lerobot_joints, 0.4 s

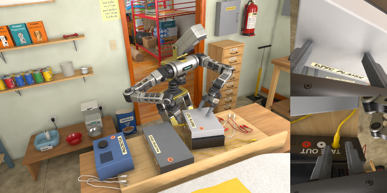R joints -33 73 29 128 -89 80 132, 299 -315 95, 8 35 -93, -97 24 1, 25. L joints 83 -4 -83 69 -81 71 -40, 412 -185 152, -17 -46 -87, 94 -34 0, 88. Torso joints 393. Base. Camera 1090 -1134 897, -72 51 -47, 62 78 -10
{"right_j1.pos": -33.2, "right_j2.pos": 73.3, "right_j3.pos": 28.7, "right_j4.pos": 128.1, "right_j5.pos": -88.6, "right_j6.pos": 80.4, "right_j7.pos": 132.3, "right_grip.pos": 22, "left_j1.pos": 82.8, "left_j2.pos": -4.5, "left_j3.pos": -82.6, "left_j4.pos": 69.1, "left_j5.pos": -81.3, "left_j6.pos": 71.4, "left_j7.pos": -39.7, "left_grip.pos": 80, "t1.pos": 393.4, "forward.pos": 0.0, "left.pos": 0.0, "turn_left.pos": 0.0}

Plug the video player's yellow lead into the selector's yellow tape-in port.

{"right_j1.pos": -31.2, "right_j2.pos": 94.5, "right_j3.pos": 23.5, "right_j4.pos": 119.0, "right_j5.pos": -71.6, "right_j6.pos": 81.1, "right_j7.pos": 95.7, "right_grip.pos": 22, "left_j1.pos": 81.8, "left_j2.pos": -4.6, "left_j3.pos": -84.0, "left_j4.pos": 69.3, "left_j5.pos": -82.5, "left_j6.pos": 70.7, "left_j7.pos": -39.6, "left_grip.pos": 80, "t1.pos": 392.9, "forward.pos": -0.1, "left.pos": 0.0, "turn_left.pos": 0.0}
